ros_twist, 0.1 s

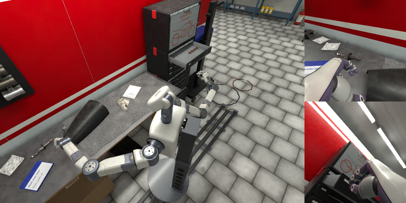R -19 -802 271, 82 -53 -21, 18 -11 98, 0, tips 15 41 124, 23 50 125, 6 50 125, -10 41 60, -21 41 54. L 808 274 159, 27 -52 -81, -89 -46 0, 57, tips 15 -11 125, 23 -82 126, 6 -83 125, -10 -40 66, -21 -39 60. Base. Camera -135 598 1250, 30 -63 -71, -92 -39 -4

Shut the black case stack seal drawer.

right_twist: {linear: {x: 0.000, y: 0.000, z: 0.000}, angular: {x: 0.00, y: 0.00, z: 0.00}}
right_gripper: {position: 0.000}
right_thumb: {thumb_x: 0.000, thumb_y: 0.000, thumb_z: 0.000}
right_index: {index_x: 0.000, index_y: 0.000, index_z: 0.000}
right_middle: {middle_x: 0.000, middle_y: 0.000, middle_z: 0.000}
right_ring: {ring_x: 0.000, ring_y: 0.000, ring_z: 0.000}
right_little: {little_x: 0.000, little_y: 0.000, little_z: 0.000}
left_twist: {linear: {x: 0.000, y: 0.000, z: 0.000}, angular: {x: 0.00, y: 0.00, z: 0.00}}
left_gripper: {position: 0.057}
left_thumb: {thumb_x: 0.000, thumb_y: 0.000, thumb_z: 0.000}
left_index: {index_x: 0.000, index_y: 0.000, index_z: 0.000}
left_middle: {middle_x: 0.000, middle_y: 0.000, middle_z: 0.000}
left_ring: {ring_x: 0.000, ring_y: 0.000, ring_z: 0.000}
left_little: {little_x: 0.000, little_y: 0.000, little_z: 0.000}
cmd_vel: {linear: {x: -0.074, y: -0.167}, angular: {z: 0.17}}
